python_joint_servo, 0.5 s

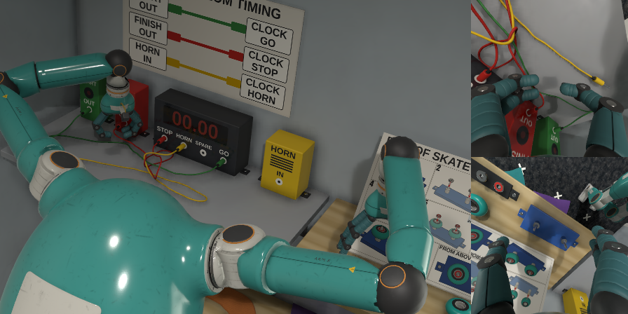R joints 120 125 -65 118 118 -107 -98, 332 -438 145, 0 1 -100, -57 82 1, 126, tips 0 -75 146, 12 74 147, -12 74 147. L joints 108 99 -59 116 101 -99 7, 458 352 80, 9 9 -99, -77 63 -1, 29, tips 0 24 130, 12 -22 131, -12 -22 131. Torso joints 344. Base. Camera -852 -671 1051, 76 38 -52, 49 -87 8
right.servo_j([2.103, 2.179, -1.137, 2.066, 2.060, -1.869, -1.704])
right.gripper.move(0.126)
right.move_thumb(0.000, -0.075, 0.146)
right.move_index(0.012, 0.074, 0.147)
right.move_middle(-0.012, 0.074, 0.147)
left.servo_j([1.885, 1.720, -1.025, 2.031, 1.766, -1.722, 0.116])
left.gripper.move(0.029)
left.move_thumb(0.000, 0.024, 0.130)
left.move_index(0.012, -0.022, 0.131)
left.move_middle(-0.012, -0.022, 0.131)
torso.move(0.344)
base.move(0.000, 0.000, 0.000)

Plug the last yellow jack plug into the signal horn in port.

right.servo_j([2.103, 2.179, -1.137, 2.066, 2.059, -1.869, -1.703])
left.servo_j([1.755, 1.903, -1.077, 1.946, 1.806, -1.624, 0.372])
left.move_thumb(0.000, 0.023, 0.130)
left.move_index(0.012, -0.023, 0.130)
